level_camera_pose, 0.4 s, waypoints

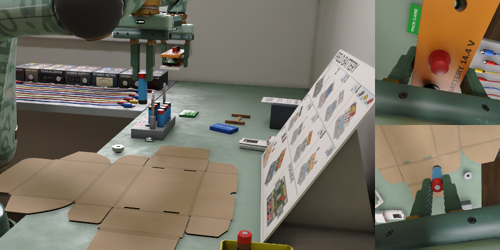R -87 146 918, 0 100 -1, -99 0 16, 17. L -34 187 1435, 0 100 -1, -99 0 16, 59. Base. Camera 352, 1 26 96, 100 -3 0
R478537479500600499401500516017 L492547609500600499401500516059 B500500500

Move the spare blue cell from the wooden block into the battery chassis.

R477537518500600500401500516000 L491546609500600499401500516049
